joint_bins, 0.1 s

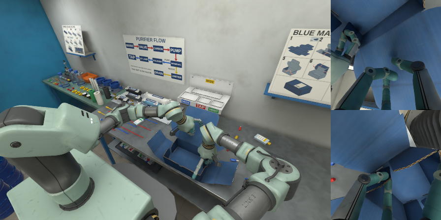R joints 82 27 -96 95 -129 95 107, 509 -113 59, 2 1 -100, -40 92 -1, 71, tips 0 -1 143, 101 60 122, -7 10 138. L joints 75 21 -74 102 -154 95 135, 584 -5 172, 47 -29 -83, 13 96 -26, 40, tips 0 23 147, -17 10 121, -37 -20 147. Torso joints 394. Base. Camera 22 -254 784, 63 50 -59, 57 -82 -8

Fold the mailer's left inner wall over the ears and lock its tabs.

128 128 128 128 128 128 128 101 128 128 128 128 128 128 128 128 128 129 130 127 137 126 133 133 86 128 128 128 128 128 127 128 128 128 128 128 128 128
